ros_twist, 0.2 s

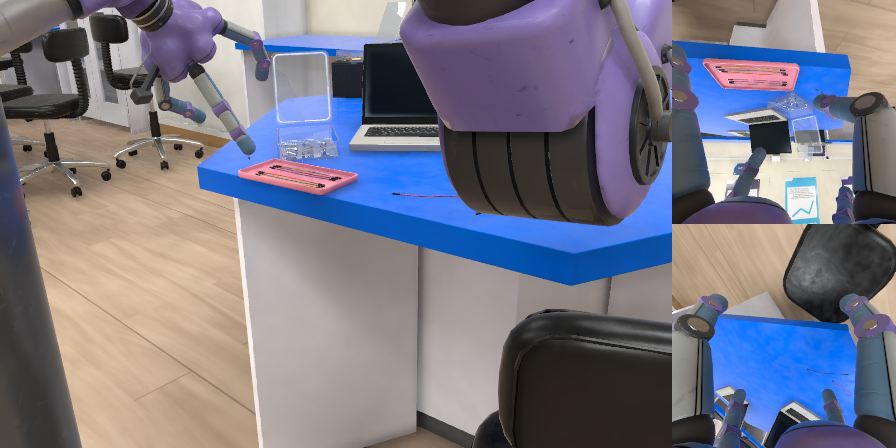R 679 -318 959, 38 -7 -92, -15 98 -13, 195, tips 0 -110 179, 109 0 179, 0 109 179, -109 0 179. L 597 344 919, 72 4 -69, -53 68 -51, 103, tips 0 68 179, 146 0 158, 0 -55 179, -146 0 158. Camera -105 -419 1078, 73 58 -36, 61 -79 -4

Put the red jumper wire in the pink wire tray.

right_twist: {linear: {x: 0.003, y: -0.104, z: 0.001}, angular: {x: -0.07, y: -0.38, z: 0.00}}
right_gripper: {position: 0.195}
right_thumb: {thumb_x: 0.000, thumb_y: 0.000, thumb_z: 0.000}
right_index: {index_x: 0.000, index_y: 0.000, index_z: 0.000}
right_middle: {middle_x: 0.000, middle_y: 0.000, middle_z: 0.000}
right_ring: {ring_x: 0.000, ring_y: 0.000, ring_z: 0.000}
left_twist: {linear: {x: 0.043, y: -0.085, z: -0.003}, angular: {x: -0.46, y: 0.40, z: 0.38}}
left_gripper: {position: 0.081}
left_thumb: {thumb_x: 0.000, thumb_y: -0.039, thumb_z: 0.000}
left_index: {index_x: 0.000, index_y: 0.000, index_z: 0.000}
left_middle: {middle_x: 0.000, middle_y: 0.042, middle_z: -0.025}
left_ring: {ring_x: 0.000, ring_y: 0.000, ring_z: 0.000}
